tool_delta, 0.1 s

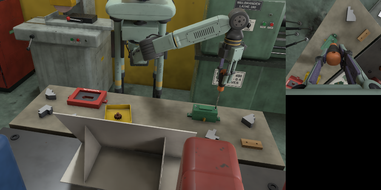R 359 466 891, 0 100 0, 48 0 -88, 31. Base. Camera 1594, 2 54 84, 100 -3 0

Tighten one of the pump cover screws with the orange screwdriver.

R502500500500500439491 B500500500
